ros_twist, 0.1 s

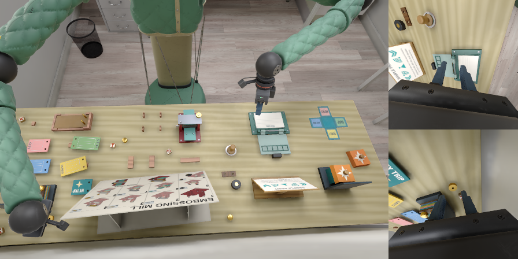R 967 -457 861, -3 -34 -94, 99 -11 0, 38. L 585 380 954, 30 8 -95, -91 32 -26, 32. Base. Camera 1026 57 1722, -42 5 -91, 5 100 4

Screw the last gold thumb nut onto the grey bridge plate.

right_twist: {linear: {x: -0.004, y: -0.004, z: -0.020}, angular: {x: 0.00, y: 0.00, z: 0.00}}
right_gripper: {position: 0.038}
left_twist: {linear: {x: 0.000, y: 0.000, z: 0.000}, angular: {x: 0.00, y: 0.00, z: 0.00}}
left_gripper: {position: 0.032}
cmd_vel: {linear: {x: 0.000, y: 0.000}, angular: {z: 0.00}}
